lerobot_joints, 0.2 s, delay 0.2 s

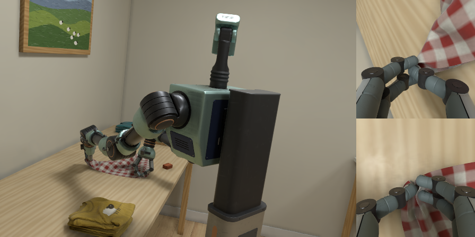R joints 33 -11 67 9 -106 -27, 555 -84 16, -12 28 -95, 82 57 6, 0, tips 0 -7 139, 12 9 142, -12 10 142. L joints 46 -7 43 18 -48 -19, 786 91 64, 63 -34 -70, -71 11 -70, 0, tips 0 -1 141, 12 -5 146, -12 3 142. Torso joints 711. Base. Camera -726 885 646, 72 -66 -19, -65 -75 12
{"right_j1.pos": 32.8, "right_j2.pos": -10.7, "right_j3.pos": 67.3, "right_j4.pos": 8.5, "right_j5.pos": -105.7, "right_j6.pos": -27.0, "right_grip.pos": 0, "right_thumb_x.pos": 0.0, "right_thumb_y.pos": -6.8, "right_thumb_z.pos": 138.9, "right_index_x.pos": 11.5, "right_index_y.pos": 8.8, "right_index_z.pos": 142.1, "right_middle_x.pos": -11.5, "right_middle_y.pos": 10.4, "right_middle_z.pos": 142.0, "left_j1.pos": 46.4, "left_j2.pos": -6.7, "left_j3.pos": 42.6, "left_j4.pos": 18.2, "left_j5.pos": -48.0, "left_j6.pos": -18.8, "left_grip.pos": 0, "left_thumb_x.pos": 0.0, "left_thumb_y.pos": -1.5, "left_thumb_z.pos": 140.5, "left_index_x.pos": 11.5, "left_index_y.pos": -4.6, "left_index_z.pos": 145.5, "left_middle_x.pos": -11.5, "left_middle_y.pos": 3.1, "left_middle_z.pos": 142.4, "t1.pos": 711.4, "forward.pos": 0.0, "left.pos": 0.0, "turn_left.pos": 0.0}

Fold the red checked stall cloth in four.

{"right_j1.pos": 32.7, "right_j2.pos": -10.7, "right_j3.pos": 66.6, "right_j4.pos": 8.9, "right_j5.pos": -104.4, "right_j6.pos": -27.3, "right_grip.pos": 15, "right_thumb_x.pos": 0.0, "right_thumb_y.pos": -18.7, "right_thumb_z.pos": 145.5, "right_index_x.pos": 11.5, "right_index_y.pos": 17.3, "right_index_z.pos": 146.6, "right_middle_x.pos": -11.5, "right_middle_y.pos": 17.7, "right_middle_z.pos": 146.1, "left_j1.pos": 46.7, "left_j2.pos": -6.7, "left_j3.pos": 41.9, "left_j4.pos": 18.3, "left_j5.pos": -47.7, "left_j6.pos": -18.9, "left_grip.pos": 0, "left_thumb_x.pos": 0.0, "left_thumb_y.pos": -15.5, "left_thumb_z.pos": 131.4, "left_index_x.pos": 11.5, "left_index_y.pos": 12.4, "left_index_z.pos": 136.2, "left_middle_x.pos": -11.5, "left_middle_y.pos": 13.2, "left_middle_z.pos": 137.0, "t1.pos": 711.3, "forward.pos": 0.0, "left.pos": 0.0, "turn_left.pos": 0.0}
